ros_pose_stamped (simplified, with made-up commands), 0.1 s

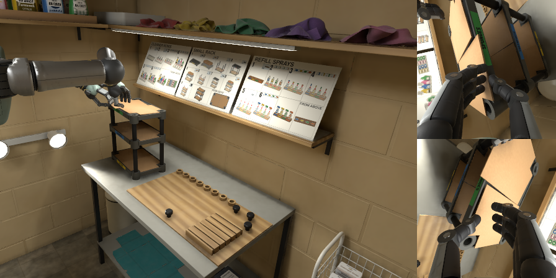R 689 54 1215, 54 25 -80, 73 33 59, 20, tips 0 -20 145, 23 18 146, 0 18 146, -23 18 147. L 704 224 1174, 55 -59 -59, -42 41 -81, 2, tips 0 12 147, 23 -7 146, 0 -8 146, -23 -9 146. Base. Camera -154 -1239 1619, 72 59 -37, 65 -76 6
right_pose: {position: {x: 0.6888, y: 0.0536, z: 1.2152}, orientation: {x: 0.517, y: 0.797, z: 0.264, w: 0.169}}
right_gripper: {position: 0.0199}
right_thumb: {thumb_x: 0.0000, thumb_y: -0.0196, thumb_z: 0.1451}
right_index: {index_x: 0.0230, index_y: 0.0177, index_z: 0.1463}
right_middle: {middle_x: 0.0000, middle_y: 0.0180, middle_z: 0.1461}
right_ring: {ring_x: -0.0230, ring_y: 0.0181, ring_z: 0.1468}
left_pose: {position: {x: 0.7035, y: 0.2236, z: 1.1736}, orientation: {x: -0.335, y: 0.826, z: -0.424, w: 0.159}}
left_gripper: {position: 0.0024}
left_thumb: {thumb_x: 0.0000, thumb_y: 0.0120, thumb_z: 0.1466}
left_index: {index_x: 0.0230, index_y: -0.0067, index_z: 0.1463}
left_middle: {middle_x: 0.0000, middle_y: -0.0081, middle_z: 0.1465}
left_ring: {ring_x: -0.0230, ring_y: -0.0088, ring_z: 0.1460}
base: {forward: 0.0000, left: 0.0000, turn_left: 0.000}

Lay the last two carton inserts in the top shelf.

right_pose: {position: {x: 0.6889, y: 0.0535, z: 1.2152}, orientation: {x: 0.517, y: 0.797, z: 0.263, w: 0.169}}
right_thumb: {thumb_x: 0.0000, thumb_y: -0.0204, thumb_z: 0.1452}
right_index: {index_x: 0.0230, index_y: 0.0175, index_z: 0.1463}
right_middle: {middle_x: 0.0000, middle_y: 0.0181, middle_z: 0.1460}
right_ring: {ring_x: -0.0230, ring_y: 0.0180, ring_z: 0.1470}
left_pose: {position: {x: 0.7038, y: 0.2235, z: 1.1734}, orientation: {x: -0.337, y: 0.828, z: -0.421, w: 0.157}}
left_gripper: {position: 0.0037}
left_thumb: {thumb_x: 0.0000, thumb_y: 0.0126, thumb_z: 0.1464}
left_index: {index_x: 0.0230, index_y: -0.0077, index_z: 0.1462}
left_middle: {middle_x: 0.0000, middle_y: -0.0090, middle_z: 0.1464}
left_ring: {ring_x: -0.0230, ring_y: -0.0098, ring_z: 0.1459}
base: {forward: 0.0000, left: -0.0002, turn_left: 0.000}
